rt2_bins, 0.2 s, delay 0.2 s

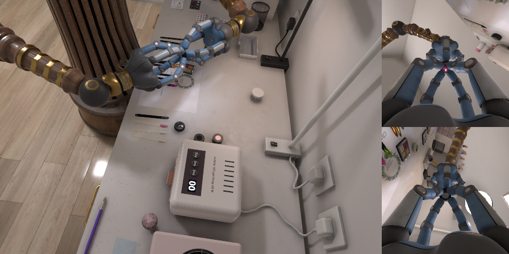R 638 10 908, 1 100 0, 43 0 90, 22, tips 0 -21 179, 21 -3 180, 3 21 179, -20 2 179. L 637 49 910, 1 -100 -1, 29 1 -96, 17, tips 0 19 178, 20 0 177, -2 -18 177, -20 1 178. Camera 1131 -360 1442, -40 38 -84, 61 79 7

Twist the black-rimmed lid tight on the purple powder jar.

0 128 128 128 129 135 129 245 128 128 128 128 129 128 127 128 128 128 127 128 128 128 128 129 122 127 253 128 128 128 128 128 128 128 128 128 128 128 128
